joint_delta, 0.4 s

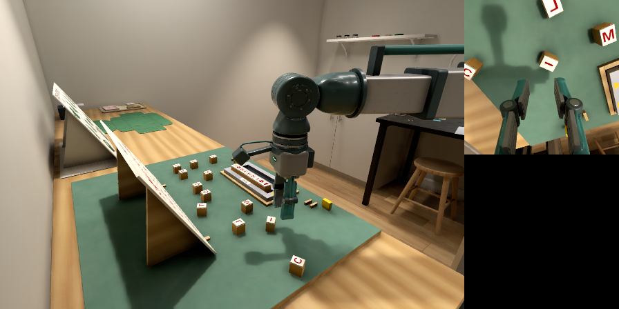R joints 33 89 80 87 0 -89 -10, 575 -345 77, 0 -1 -100, -39 -92 1, 32. Torso joints 641. Base. Camera 899 -44 370, -51 -77 -38, -83 55 -1

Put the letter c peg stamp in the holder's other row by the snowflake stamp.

R414489499499503510143500 B500500500
